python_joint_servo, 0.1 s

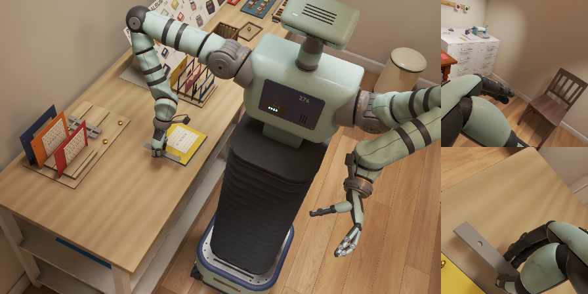R joints 7 102 -75 135 2 -41 115, 167 -387 59, -23 3 -97, 97 -3 -23, 16, tips 12 25 104, 20 53 105, 5 53 105. L joints -20 145 32 126 -144 48 -8, 497 206 498, 68 -58 -44, -61 -78 9, 81, tips 13 10 103, 18 -89 104, 3 -89 105. Torso joints 341. Base. Camera 1059 99 1322, -62 -18 -76, -41 90 11
right.servo_j([0.115, 1.775, -1.301, 2.363, 0.039, -0.707, 2.000])
right.gripper.move(0.016)
right.move_thumb(0.012, 0.025, 0.104)
right.move_index(0.020, 0.053, 0.105)
right.move_middle(0.005, 0.053, 0.105)
left.servo_j([-0.349, 2.530, 0.564, 2.202, -2.520, 0.832, -0.135])
left.gripper.move(0.081)
left.move_thumb(0.013, 0.010, 0.103)
left.move_index(0.018, -0.089, 0.104)
left.move_middle(0.003, -0.089, 0.105)
torso.move(0.341)
base.move(0.000, 0.000, 0.000)

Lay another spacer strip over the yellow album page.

right.servo_j([0.124, 1.727, -1.340, 2.372, -0.010, -0.775, 2.049])
right.gripper.move(0.001)
right.move_thumb(0.013, 0.034, 0.102)
right.move_index(0.019, 0.049, 0.104)
right.move_middle(0.005, 0.049, 0.103)
left.servo_j([-0.354, 2.530, 0.565, 2.202, -2.526, 0.833, -0.130])
torso.move(0.342)
